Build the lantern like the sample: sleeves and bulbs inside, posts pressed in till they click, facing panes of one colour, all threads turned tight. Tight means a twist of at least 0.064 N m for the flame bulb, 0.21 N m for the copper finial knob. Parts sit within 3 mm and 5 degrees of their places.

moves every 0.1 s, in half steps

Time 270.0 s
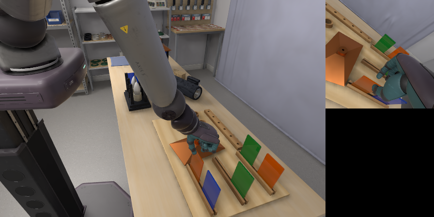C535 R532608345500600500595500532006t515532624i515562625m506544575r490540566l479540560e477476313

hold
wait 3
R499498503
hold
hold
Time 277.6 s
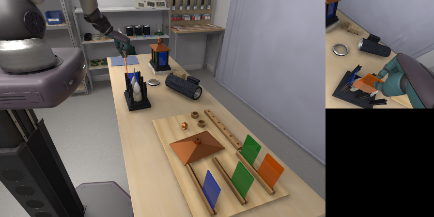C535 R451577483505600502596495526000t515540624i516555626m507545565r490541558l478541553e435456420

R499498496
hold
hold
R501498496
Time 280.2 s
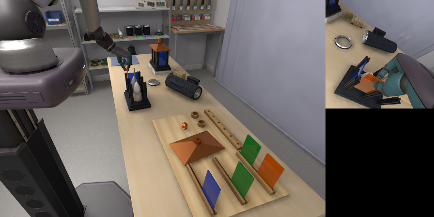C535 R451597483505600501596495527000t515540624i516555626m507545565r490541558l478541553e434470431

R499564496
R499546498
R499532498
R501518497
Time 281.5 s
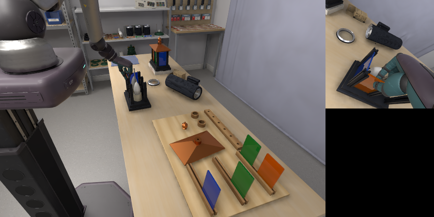C535 R451608483505600501596495527000t515539625i516556626m507545565r490541558l478541553e434478436

Rt500492500i499507500m500500502r500500502l500500502
Ri499505500m500498504r500500503l501498503
Rt500496500m500499503r500500504l501498503
Rm500498505r500500504l501499503
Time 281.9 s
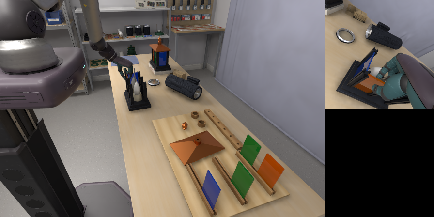C535 R451608483505600501596495527006t515531625i515561626m507544568r490541561l479539556e434478436

Rl500499502
Rm500499504r500500502l500500502
R499488498r500500502l500500502
R499468498m500501502
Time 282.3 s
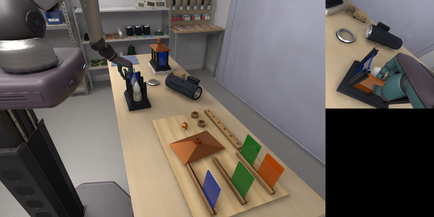C535 R451608483505600501596495527006t515531625i515562626m507542572r490541564l478539558e434478436

R501436497i500501500e499452473
R504406494r500499501e501430455
R517384488500504500500m499501501e507416440
R537378479500508500500
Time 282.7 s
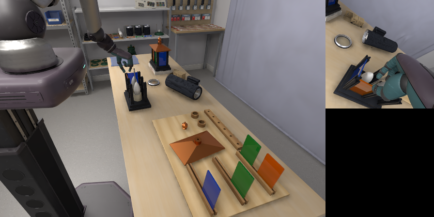C535 R452595482505600501596495527007t515531625i515563626m506543574r490540566l478539559e434467430

R566394464500514500500
R591422451498518501500
R611456440498522501500
R619482433498522501500
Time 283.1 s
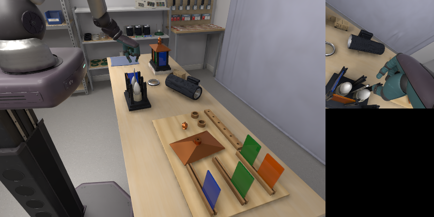C535 R465580476505600500598495518007t515531625i515563626m506544574r490540566l478539559e440456418

R624498430501524502500
R622506426501522502500e542498475
R621510422500520500500
R619510421500518500500
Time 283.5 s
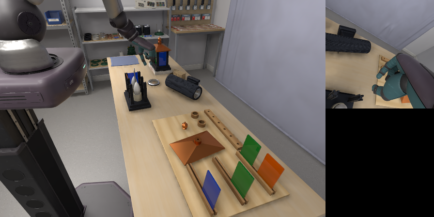C535 R486581464504600500600496505007t515531625i515563626m506544574r490540566l478539559e447455413

R616510420500518500500
R615510418500516500500
R614512414500514500500
R613510412500512500500
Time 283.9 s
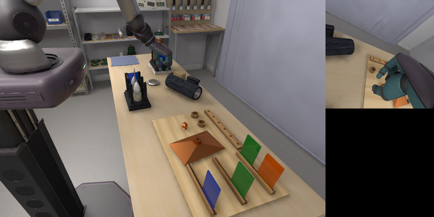C535 R506583450504600499600496495007t515531625i515563626m506544574r490540566l478539559e455456409

R610510409500510500500
R608510408500508500500e544512474
R604512404500506500500
R604510403500506500500
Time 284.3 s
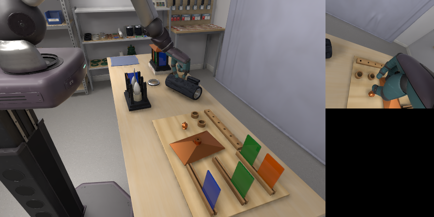C535 R525585435503600499599497490007t515531625i515563626m506544574r490540566l478539559e463458404

R603510399
R600510398502500499500
R597510394503498501500
R594510393501496502500
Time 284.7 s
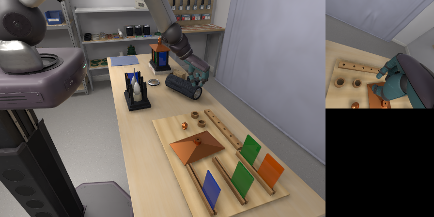C535 R542587418502600499599497489007t515531625i515563626m506544574r490540566l478539559e472461397

R592510392500494500500
R588510389500492500500
R586510388500490500500
R585510384500488500500
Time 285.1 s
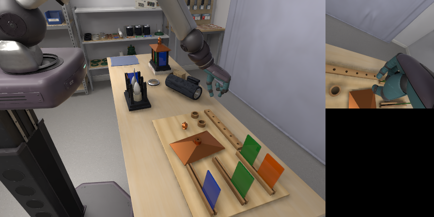C535 R558589400502600499600498493007t515531625i515563626m506544574r490540566l478539559e480465389

R582510383500486500500
R579510380500484500500
R576510378500482500500
R573510375502480499500
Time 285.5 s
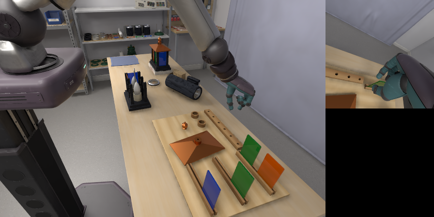C535 R572591381501600499600499502007t515531625i515563626m506544574r490540566l478539559e489470376

R571510374502478499500
R567508371500476500500e538554419
R564510372500474500500e535562429
R559516372500472500500
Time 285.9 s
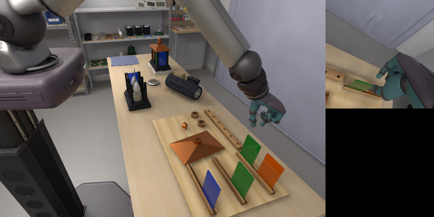C535 R584593360500600500599500516007t515531625i515563626m506544574r490540566l478539559e495479362

R550532383500474500500
R540556401500478500500
R527570431500484500500
R513566459
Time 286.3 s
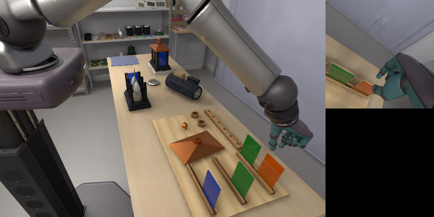C535 R592601342500600500596500529007t515531625i515563626m506544574r490540566l478539559e500494350

R505548483
hold
hold
R497500499
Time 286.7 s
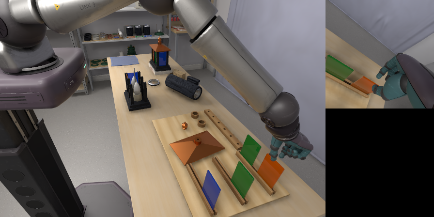C535 R592607340500600500595500531007t515531625i515563626m506544574r490540566l478539559e501500347

hold
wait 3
R497498503
hold
hold
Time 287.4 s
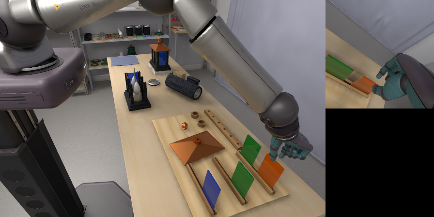C535 R592608340500600500595500531007t515531625i515563626m506544574r490540566l478539559e501500347

hold
hold
R497514499500498500500
R496528499
R495538498
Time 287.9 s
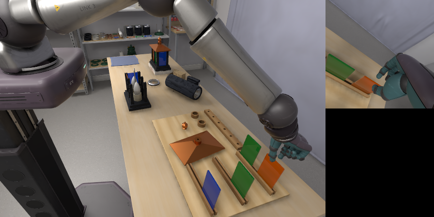C535 R592610340500600500595500531007t515531625i515563626m506544574r490540566l478539559e501501347

R497536499502498499500
R497524499
hold
hold
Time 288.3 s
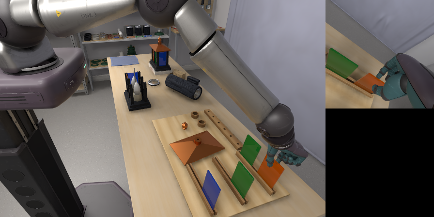C535 R592614340500600500595500532007t515531625i515563626m506544574r490540566l478539559e502505345

Rt500507500i500494500
hold
Rt500507500i501494500
Rt500507500i501494500
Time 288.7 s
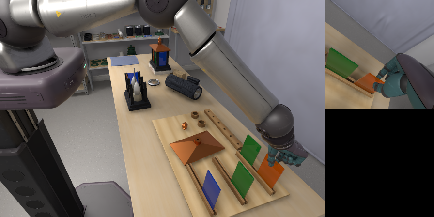C535 R592615340500600500595500532000t515538625i516557626m506544574r490540566l478539559e502505345

Ri501494500
Rt500504499i500497499
Rt501508497i501493497m500500498r500500499l501500499
Rt501509496i501493497m501500497r500500497l501500497
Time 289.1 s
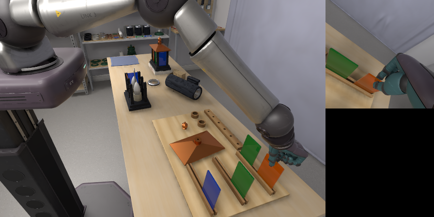C535 R592614340500600500595500532000t515539626i516553626m506544574r490540566l479539559e502505345

Rt501510496i501495497m501500497
Rm500500497r500500497l501500497
Rm500500497r500500497l501501498
R498486501
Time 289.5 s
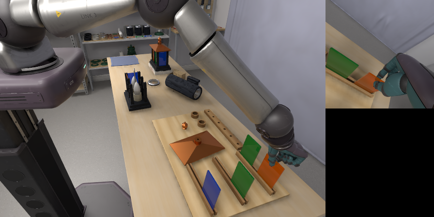C535 R592615340500600500595500532000t515541624i516555626m506544570r490540562l479539555e502505345

R498468501i501492498m500500497r500500497l500501498
R496436501e495454517
R497404503t501507498m500500497r500501498l500501498
R494380506
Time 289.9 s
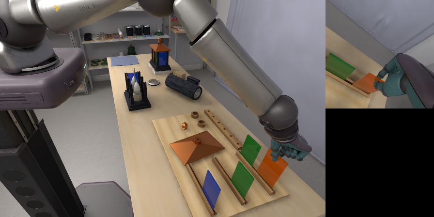C535 R592606340500600500595500532000t515541624i516555626m506544567r490540559l479540553e501499347

R489366510
R479366520m500501498r500501499
R468370535
R452392557
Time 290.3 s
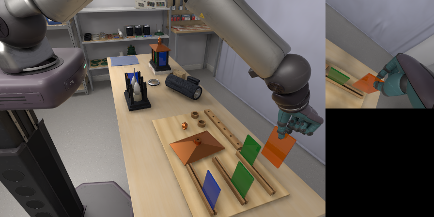C535 R589585343501600500595499532000t515540625i516555626m506545564r490542558l479541553e495481351

R432422579500502500500e451404553
R419454596
R411474605
R408486608
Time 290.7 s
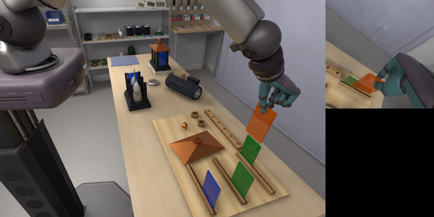C535 R578574358501600500595499531000t515540625i516555626m506545564r490542558l479541552e486465359

R408490608
R408490608
R408490606
R408490606500502500500
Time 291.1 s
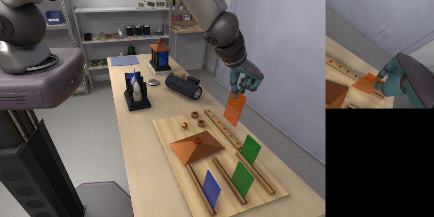C535 R563573376501600500595499531000t515540625i516555626m506545564r490542558l479541552e478455362

R408492606
R408492606
R408492606e475480490
R408492606
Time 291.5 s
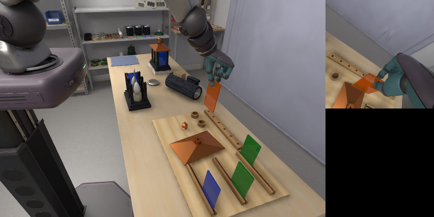C535 R547571395501600500595499530000t515540625i516555626m506545564r490542558l479541552e472450361

R408490606
R406492607
R406490609502502499500
R408492606
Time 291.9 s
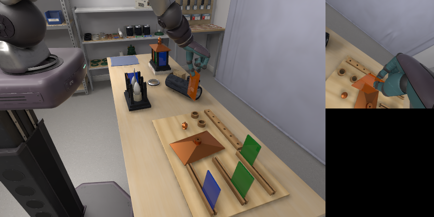C535 R532570413501600500595499530000t515540625i516555626m506545564r490542558l479541552e468447365

R410490605
R410490605e487496549
R408490606e490500550
R408492606
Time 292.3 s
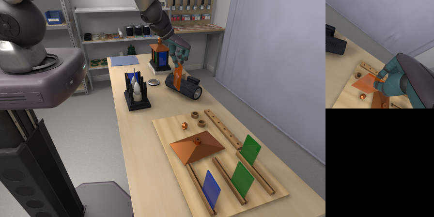C535 R517568431502600501596498529000t515540624i516555626m506545564r490542558l479541552e466446373

R408492606
R408490606
R408490606500502500500
R410490605
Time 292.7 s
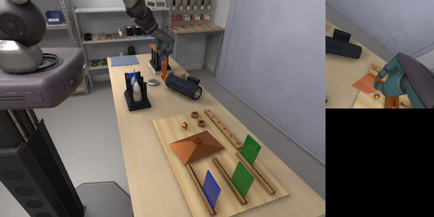C535 R502567450502600501596498529000t515540625i516555626m506545564r490542558l479541552e464448383

R408490606
R410490605
R408490606
R408492606
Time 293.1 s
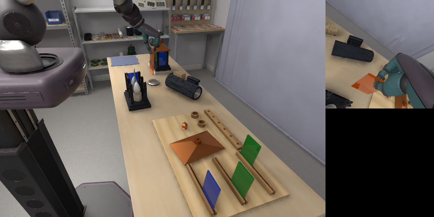C535 R487566468502600501596498528000t515540625i516555626m506545564r490542558l479541552e463452395

R408494606502502499500
R417512597
R428540580
R449558556
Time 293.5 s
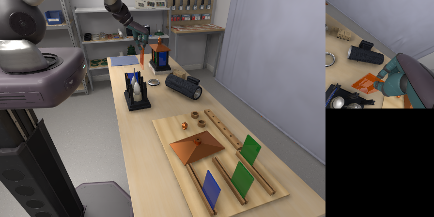C535 R473568485502600501596498527000t515540625i516555626m506545564r490542558l479541552e460459408

R471560531
R488544513
R494524502
hold
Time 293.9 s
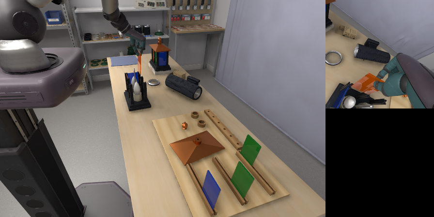C535 R469576489502600501596498527000t515540625i516555626m506545564r490542558l479541552e460465415

hold
hold
hold
hold
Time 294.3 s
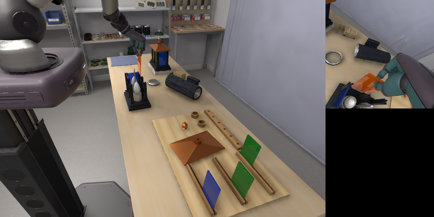C535 R469577489502600501596498527000t515540625i516555626m506545564r490542558l479541552e460465416

R499498496
R500498494
hold
hold
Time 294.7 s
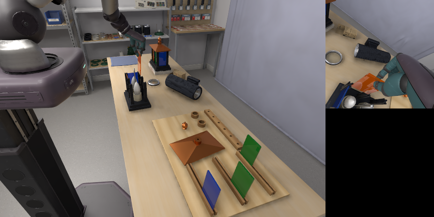C535 R469577489502600501596498527000t515540625i516555626m506545564r490542558l479541552e460465415

hold
hold
R495500498501500496500
R493504498502500493500
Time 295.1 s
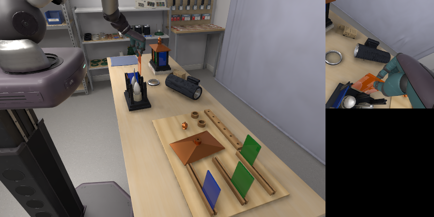C535 R469577489502600501596497527000t515540625i516555626m506545564r490542558l479541552e460465416

R492508496501500491500
R495510498
R497512497
R497512499
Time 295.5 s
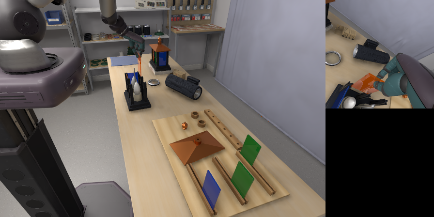C535 R469579489506600502596494527000t515540624i516555626m506545564r490542558l479541552e459466418

R499512498
R499498498
hold
hold
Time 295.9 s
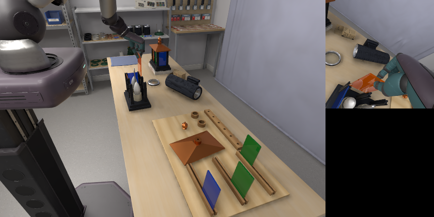C535 R469579489506600502596494527000t515541624i516555626m506545564r490542558l479541552e459467418

hold
R497498497
hold
hold
R497492499
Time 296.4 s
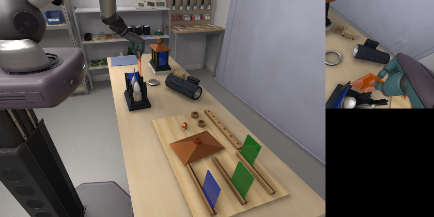C535 R469579489506600502596494527000t515540624i516555626m506545564r490542558l479541552e459467418

R499486498
R499486498
hold
hold
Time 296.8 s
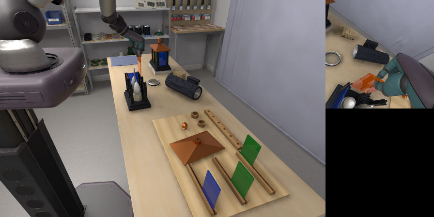C535 R469578489506600502596494527000t515540624i516555626m506545564r490542558l479541552e458466417

hold
R497496499499502498500
R497498499495504498500
R497502499492504496500
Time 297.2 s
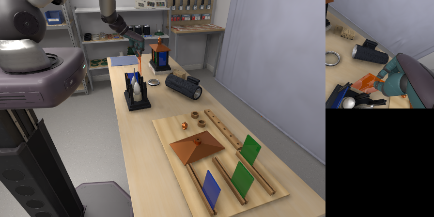C535 R469577489507600500596493526000t515540624i516555626m506545564r490542558l479541552e458466418

R497506499494504496500t502507498i501492497r499501499
R497510497497502497500
R497512497
R497512499
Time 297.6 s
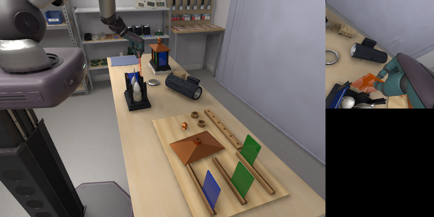C535 R469579489508600498596492525000t515540625i516555626m506545564r490542557l479541552e457468420

R499508498
hold
hold
hold
R497518499
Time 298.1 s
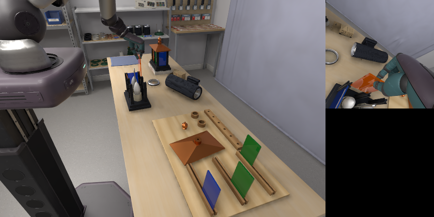C535 R469581489508600498596492525000t515540625i516555626m506545564r490542557l479541552e458468420

R497540499
R497566499
R499582496
R499590496
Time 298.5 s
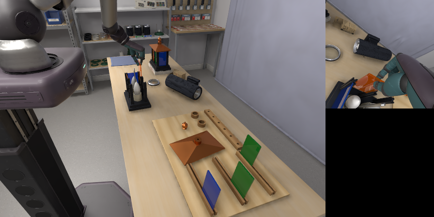C535 R469592489508600498596493525000t515540625i516555626m506545564r490542557l479541552e458475424

R499590496
R499578498
R499564496
R499546496
